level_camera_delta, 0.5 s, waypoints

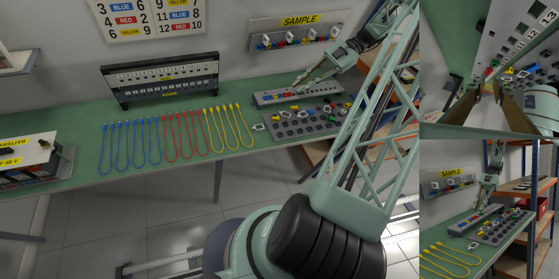R 443 630 725, -75 61 -26, 44 16 -88, 25. Base. Camera 1579, 0 84 55, 100 0 0

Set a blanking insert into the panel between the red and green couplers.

R564496504528446471500 B500500500
